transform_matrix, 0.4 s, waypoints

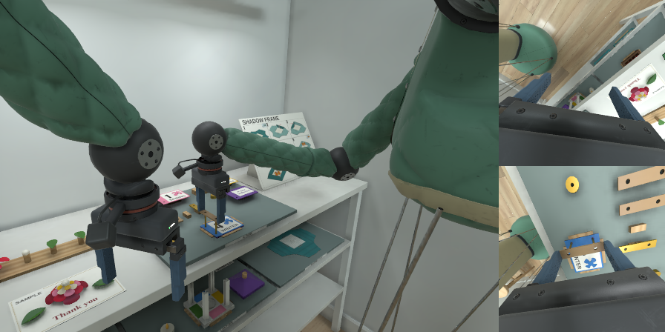R 597 57 72, 0 0 -100, 99 -17 0, 80. L 432 374 136, 0 0 -100, 93 36 0, 110. Base. Camera 93 570 442, 56 -77 -31, -80 -60 3
right matrix: 0.170 0.985 -0.002 0.597 0.985 -0.170 0.000 0.057 -0.001 -0.002 -1.000 0.072; gripper: 0.080
left matrix: -0.362 0.932 0.003 0.432 0.932 0.362 -0.005 0.374 -0.006 0.001 -1.000 0.136; gripper: 0.110
base: 0.000 0.000 0.000

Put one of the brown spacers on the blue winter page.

right matrix: 0.170 0.985 -0.001 0.597 0.985 -0.170 0.000 0.057 0.000 -0.001 -1.000 0.062; gripper: 0.074
